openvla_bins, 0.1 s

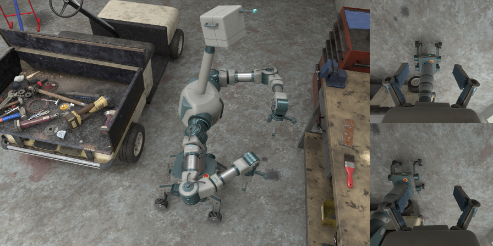R 308 317 1571, 0 65 76, -25 74 -63, 96. L 501 52 1734, -1 66 75, -23 73 -64, 96. Base. Camera 1644, 0 -65 -76

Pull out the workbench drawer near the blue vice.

128 128 128 128 128 128 255 127 132 128 122 118 126 255 128 128 128
